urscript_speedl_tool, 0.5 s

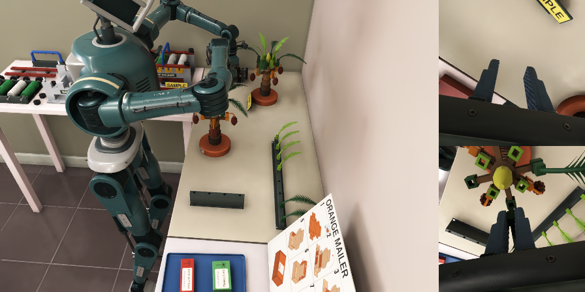R 14 719 1053, 5 100 -6, 75 0 66, 10. L 45 812 1392, 0 100 1, 39 1 -92, 35. Base. Camera 1823, 0 66 75, 100 0 0

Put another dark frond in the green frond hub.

speedl(in_tool([0.001, 0.000, 0.012, 0.00, 0.00, 0.00]), a=5) # right
rq_move(255) # right
speedl(in_tool([0.000, 0.000, 0.000, 0.00, 0.00, 0.00]), a=5) # left
rq_move(174) # left
set_base([0.000, 0.000, 0.000])
